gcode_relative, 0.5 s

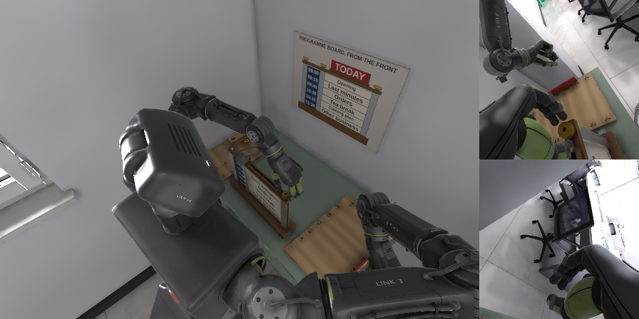R 334 -330 139, -38 5 -92, -32 -95 8, 13, tips 15 33 124, 24 61 125, 6 60 125, -10 40 66, -21 39 60. L 345 -6 258, 1 1 -100, 0 100 1, 29, tips 15 -25 124, 24 -68 125, 6 -69 125, -10 -40 64, -21 -39 58. Base. Camera -33 -295 939, 41 54 -73, 70 -70 -12

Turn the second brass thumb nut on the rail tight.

T2 G91 G1 X-1.1 Y-0.3 Z-0.1 A-0.1 B-0.1 C46.2 S28.9
T2 M100 (middle) 1.0 0.1 0.0
T2 M100 (ring) 0.0 0.0 1.4
